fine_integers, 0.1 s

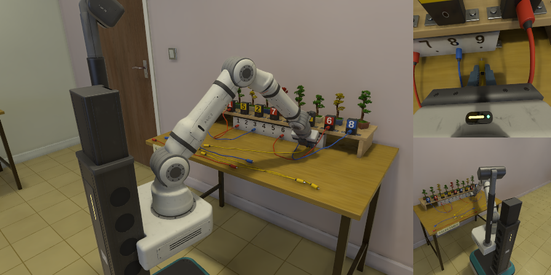R 768 -96 32, 67 12 -74, 18 -98 0, 13. Base. Camera -370 -766 568, 57 74 -36, 78 -63 -4
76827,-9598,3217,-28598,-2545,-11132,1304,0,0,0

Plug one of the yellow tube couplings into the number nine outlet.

76825,-9597,3223,-28552,-2569,-11106,0,13,0,3
